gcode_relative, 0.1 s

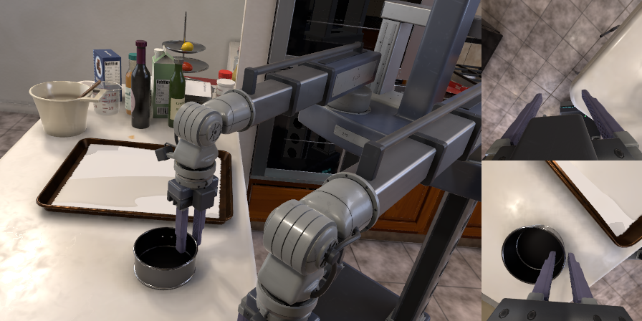R 693 -102 38, 0 0 -100, -100 8 0, 24. L 793 169 38, 0 0 -100, 0 -100 0, 80. Camera 1099 324 531, -69 -56 -47, -68 73 12

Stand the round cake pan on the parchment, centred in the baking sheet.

T1 G91 G1 X0.0 Y0.0 Z0.0 A0.0 B0.0 C0.0 S0.0
